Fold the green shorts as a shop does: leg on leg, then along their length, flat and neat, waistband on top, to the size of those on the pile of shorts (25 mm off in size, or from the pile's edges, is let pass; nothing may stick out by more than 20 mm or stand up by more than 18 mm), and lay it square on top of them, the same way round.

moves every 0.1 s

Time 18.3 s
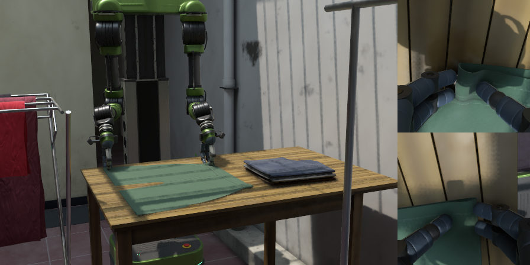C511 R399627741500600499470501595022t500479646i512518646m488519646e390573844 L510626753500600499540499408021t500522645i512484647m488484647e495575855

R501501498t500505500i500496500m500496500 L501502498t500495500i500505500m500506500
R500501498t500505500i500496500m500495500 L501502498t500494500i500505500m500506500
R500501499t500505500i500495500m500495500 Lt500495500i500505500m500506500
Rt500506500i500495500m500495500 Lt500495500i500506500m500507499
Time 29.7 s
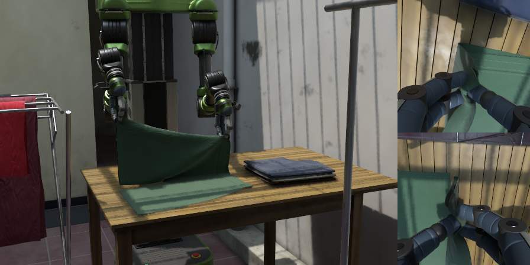C511 R424564676500600499451501587000t500488644i512500645m488501645e408567754 L525589713500600500547500412000t500512644i512496646m488497646e509571806

R491499520 L491499520 B518501500
R492499520 L492499520 B517501501
R492499519 L493500520 B516501501
R492499519 L493499519 B516501500
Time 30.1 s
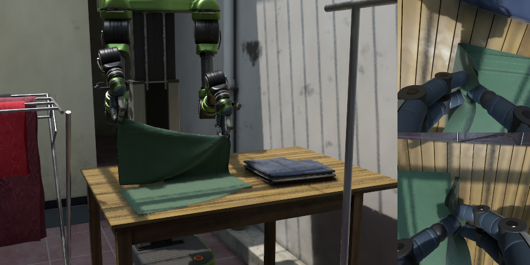C511 R424564676500600499451500587000t500488644i512500645m488501645e410569752 L525589714500600500547500412000t500512644i512496646m488497646e511573806

R492499519 L493499519 B516501500
R492499518 L493499517 B515500500
R493499517 L493500516 B514500500
R493499516 L493500516 B513500500
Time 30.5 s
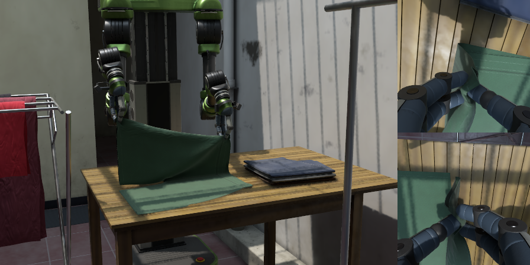C511 R424564676500600499451501587000t500488644i512500645m488501645e411570751 L525589713500600500547500412000t500512644i512496646m488497646e513574805

R494499515 L493499515 B512501500
R495499514 L495499515 B511500500
R495499513 L495499513 B510500500
R495499512 L496499512 B509500500
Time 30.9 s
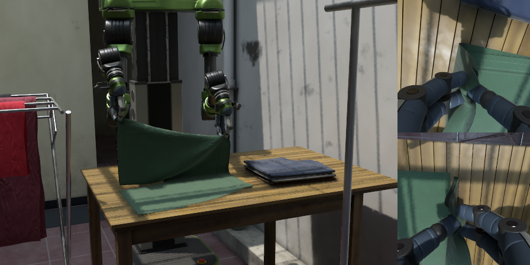C511 R424564676500600499451500587000t500488644i512500645m488501645e413571750 L525589714500600500547500412000t500512644i512496646m488497646e514575805

R495499510 L496500510 B508501500
R496499509 L497499509 B507501500
R497499508 L498499508 B506500500
R498499507 L498500507 B505500500
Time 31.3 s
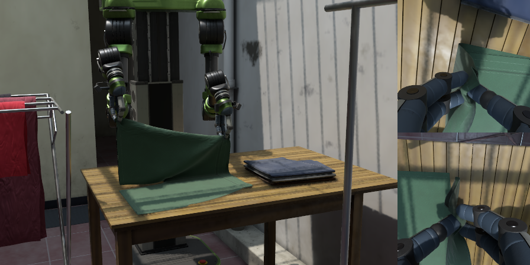C511 R424564676500600499451500587000t500488644i512500645m488501645e413572749 L525589714500600500547500412000t500512644i512496646m488497646e516575805

R498499506 L498500506 B504500500
L498499504
hold
R500499503
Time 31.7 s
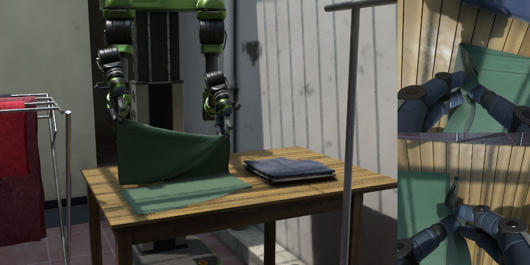C511 R424564676500600500451500587000t500488644i512500645m488501645e414572749 L525589714500600500547500412000t500512644i512496646m488497646e516575805

hold
R500499502
hold
hold
hold
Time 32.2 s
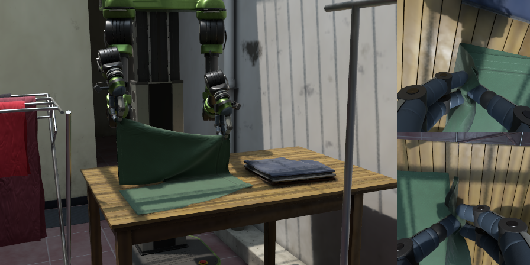C511 R424564677500600500451500587000t500488644i512500645m488501645e414572750 L525589714500600500547500412000t500512644i512497646m488497646e516575805

R503499493 L502499497
R506499485500499500500 L503499493
R509500478 L505500489500499500500
R510500476500498500500 L505501488
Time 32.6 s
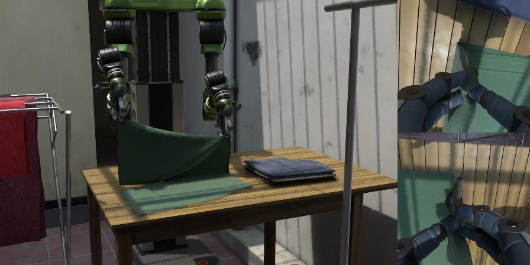C511 R426564672500600500450500587000t500488644i512500645m488501645e414571746 L526589711500600500548500412000t500512644i512497646m488497646e516575803

R510500476 L506501488
R510500476500498500500 L506500488
R510500477 L506501488
R510500476 L506501488499499500500
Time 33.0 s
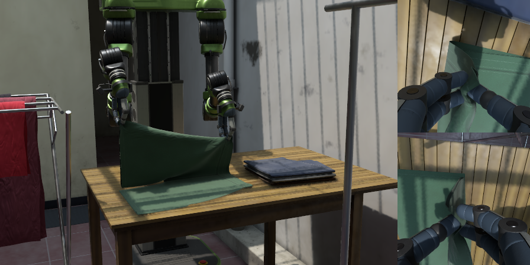C511 R429564663500600501448499586000t500488644i512500645m488501645e415569740 L528589707500600500548500412000t500512644i512496646m488497646e516574799

R511501476499499500500 L506502487
R511503475 L506503487
R511506475 L506504486
R511508474 L506505485
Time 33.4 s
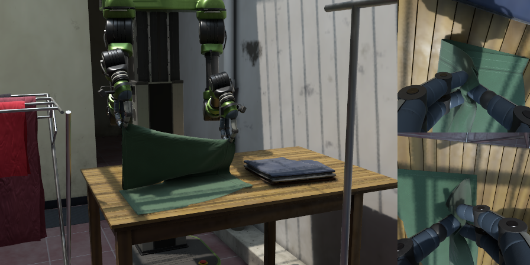C511 R433566654500600500448499585000t500488644i512500645m488501645e417567734 L530591702500600500549500413000t500512644i512497646m488497646e517574795

R511510474 L507506485
R511511474 L507507485
R512513474 L507508485
R512513474499499500500 L506509486500499500500
